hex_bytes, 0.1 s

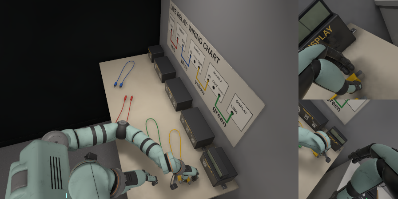R -42 588 166, 0 100 0, 96 0 29, 81, tips 13 -10 103, 18 89 104, 3 90 105. L 180 910 281, 9 99 -14, -97 5 -23, 24, tips 12 -21 105, 18 -57 106, 3 -58 106. Base. Camera 926, -1 76 65, 100 1 0

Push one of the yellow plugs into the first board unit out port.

8008008008008008000008008008008008008008008008007ED7DF800800800800B29800800800800800800800800800800800800
